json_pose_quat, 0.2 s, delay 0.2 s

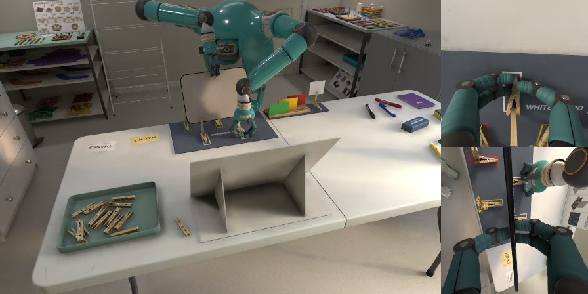R 436 91 980, 27 26 -93, 71 60 38, 1, tips 0 -11 129, 12 7 130, -12 7 131. L 490 254 745, 1 0 -100, 63 -78 1, 4, tips 0 12 129, 12 -7 130, -12 -11 131. Base. Camera 1514 667 1451, -73 -38 -57, -44 90 -3
{"right": {"position": [0.436, 0.091, 0.980], "rotation": [0.068, 0.412, 0.890, 0.180], "gripper": 0.001, "thumb": [0.000, -0.011, 0.129], "index": [0.012, 0.007, 0.130], "middle": [-0.012, 0.007, 0.131]}, "left": {"position": [0.490, 0.254, 0.745], "rotation": [0.003, 0.943, 0.332, 0.004], "gripper": 0.004, "thumb": [0.000, 0.012, 0.129], "index": [0.012, -0.007, 0.130], "middle": [-0.012, -0.011, 0.131]}, "base": [0.000, 0.000, 0.000]}

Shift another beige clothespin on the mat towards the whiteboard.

{"right": {"gripper": 0.000, "thumb": [0.000, 0.006, 0.116], "index": [0.012, -0.008, 0.119], "middle": [-0.012, -0.009, 0.120]}, "left": {"position": [0.487, 0.251, 0.745], "gripper": 0.000, "thumb": [0.000, -0.005, 0.116], "index": [0.012, 0.006, 0.121], "middle": [-0.012, 0.006, 0.121]}}
